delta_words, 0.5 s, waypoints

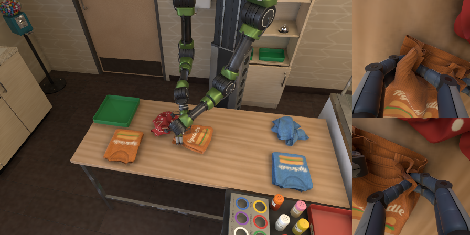R -10 1165 1006, 1 100 -4, -18 4 98, 0, tips 0 -7 141, 12 6 144, -12 6 144. L -48 1172 901, 0 100 4, -1 -4 100, 3, tips 0 9 141, 12 -11 144, -12 -11 144. Base. Camera 1190, -4 73 68, 100 6 0

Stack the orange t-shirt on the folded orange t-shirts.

R right 0t500519488i500481490m500483491 L left 1 down 1 away 5 close 3t500488495i500512496m500512496 B500500500
